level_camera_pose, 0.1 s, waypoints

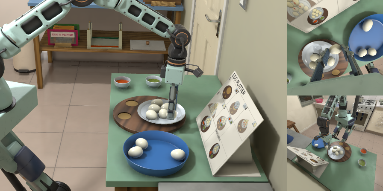R 136 725 1238, -1 100 -5, -19 -5 -98, 48. Camera 819, 2 48 88, 100 -5 0
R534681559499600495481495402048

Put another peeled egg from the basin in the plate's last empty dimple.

R536681567500600496479496402047
